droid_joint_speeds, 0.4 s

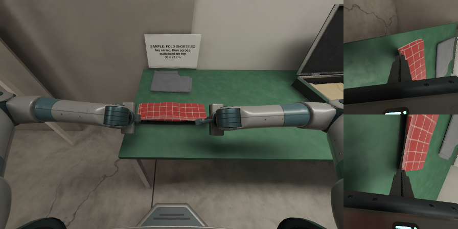R joints 73 45 -94 136 -147 89 4, 561 -187 50, 60 -1 -80, 80 -1 60, 2. L joints 78 44 -99 134 34 -85 4, 569 178 51, 60 -1 -80, 80 -2 60, 2. Torso joints 666. Base. Head 0 49. Camera 133 0 588, 66 0 -75, 0 -100 0

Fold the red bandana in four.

[-0.12, -0.01, -0.15, 0.10, -0.36, 0.08, 0.13, 1.00, -0.17, 0.01, -0.11, 0.12, -0.40, -0.10, 0.11, 1.00, 0.000, 0.000, 0.000, 0.000, 0.00, 0.00]
